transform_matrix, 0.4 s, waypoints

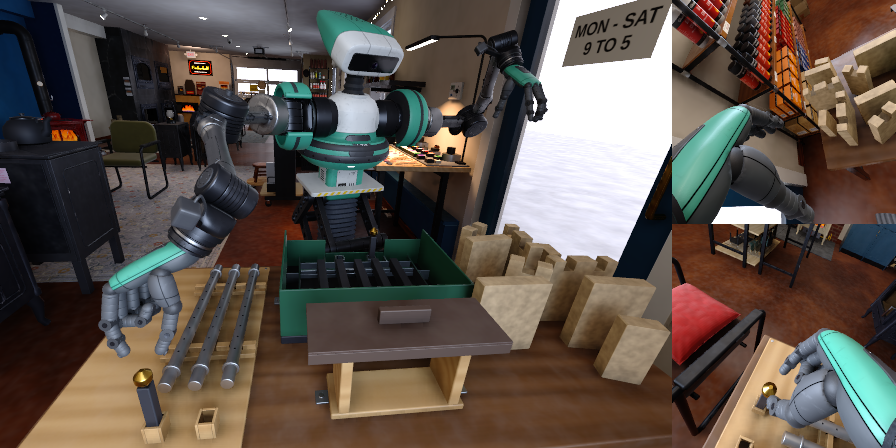R 625 -574 152, 32 -10 -94, -30 -95 0, 17, tips 15 25 124, 15 69 126, 6 43 74, -10 40 66, -21 39 60. L 352 362 426, 1 1 -100, -100 -1 -1, 96, tips 15 12 123, 21 -106 124, 4 -106 125, -13 -107 122, -28 -104 102. Base. Camera 996 -485 455, -84 39 -38, 41 91 4
right matrix: 0.896 -0.302 0.324 0.625 -0.285 -0.953 -0.100 -0.574 0.339 -0.003 -0.941 0.152; gripper: 0.017; thumb: 0.015 0.025 0.124; index: 0.015 0.069 0.126; middle: 0.006 0.043 0.074; ring: -0.010 0.040 0.066; little: -0.021 0.039 0.060
left matrix: 0.005 -1.000 0.005 0.352 -1.000 -0.005 0.006 0.362 -0.006 -0.005 -1.000 0.426; gripper: 0.096; thumb: 0.015 0.012 0.123; index: 0.021 -0.106 0.124; middle: 0.004 -0.106 0.125; ring: -0.013 -0.107 0.122; little: -0.028 -0.104 0.102
base: 0.000 0.000 0.000

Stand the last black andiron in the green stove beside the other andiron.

right matrix: 0.894 -0.300 0.332 0.632 -0.282 -0.954 -0.104 -0.582 0.348 -0.001 -0.938 0.139; thumb: 0.015 0.024 0.124; little: -0.021 0.039 0.059
left matrix: 0.005 -1.000 0.005 0.352 -1.000 -0.005 0.005 0.363 -0.005 -0.005 -1.000 0.426
